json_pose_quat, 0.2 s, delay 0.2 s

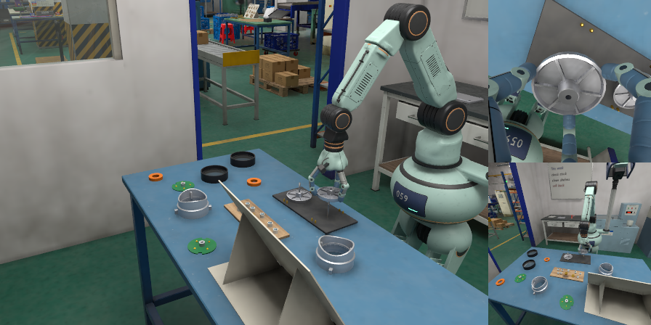R 414 -43 102, -1 0 -100, -1 -100 0, 83, tips 0 -51 146, 42 24 146, -43 24 146. Base. Camera 1261 940 749, -44 -81 -39, -88 48 0
{"arm": {"position": [0.414, -0.043, 0.102], "rotation": [0.001, -1.000, 0.003, 0.004], "gripper": 0.083, "thumb": [0.000, -0.051, 0.146], "index": [0.042, 0.024, 0.146], "middle": [-0.043, 0.024, 0.146]}, "base": [0.000, 0.000, 0.000]}

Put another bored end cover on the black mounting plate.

{"arm": {"position": [0.422, -0.039, 0.094], "rotation": [0.002, -1.000, 0.003, 0.002], "gripper": 0.068, "thumb": [0.000, -0.034, 0.144], "index": [0.020, 0.011, 0.142], "middle": [-0.021, 0.011, 0.142]}}
